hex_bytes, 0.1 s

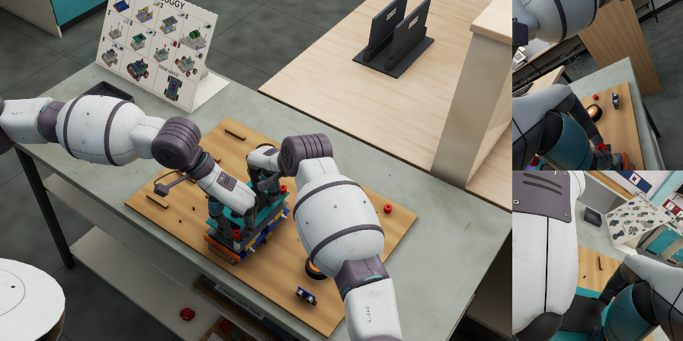R 14 1016 895, -2 100 2, -51 -3 86, 13, tips 21 34 153, 23 81 155, 8 54 93. L -45 1016 785, 7 100 -2, -95 7 29, 3, tips 29 -40 153, 24 -72 154, 9 -56 78. Base. Camera 1905, 0 72 69, 100 0 0

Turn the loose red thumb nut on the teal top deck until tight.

800800800800800800DCC800800800800800800800800800800800800800800800FFF800800800800800800800800800800800800
